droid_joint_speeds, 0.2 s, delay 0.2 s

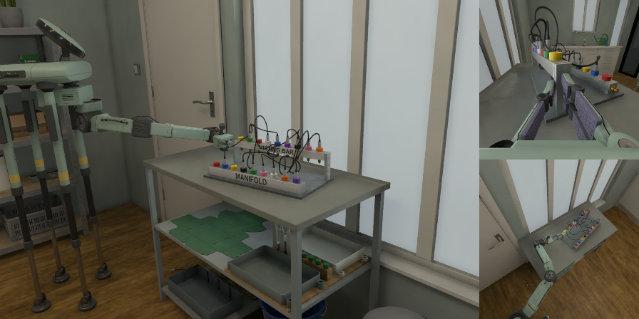R joints 39 90 -105 70 8 -95 -75, 951 -270 881, 43 -90 -3, -90 -43 -1, 14. Torso joints 570. Base. Camera 918 -2001 1313, 3 96 -27, 100 -4 -4

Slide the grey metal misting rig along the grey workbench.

[0.00, 0.00, 0.00, 0.00, 0.00, 0.00, 0.00, 0.90, 0.000, 0.000, 0.000, 0.00]
